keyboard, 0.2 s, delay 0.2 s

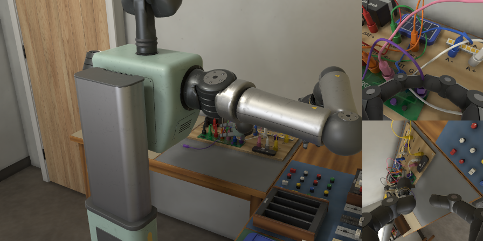R 422 565 1268, -3 71 71, 14 70 -70, 16, tips 0 -18 129, 23 102 130, 0 16 131, -23 102 129. L 265 784 1637, 10 54 83, 99 1 -12, 0, tips 0 9 128, 23 -97 134, 0 -5 130, -23 -97 134. Base. Camera 849, -1 40 92, 100 3 0

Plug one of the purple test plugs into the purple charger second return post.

R> x1 L> r2 s1 z17 thumb 0 3 1 index 0 -1 -2 middle 0 -5 1 ring 0 -2 -2
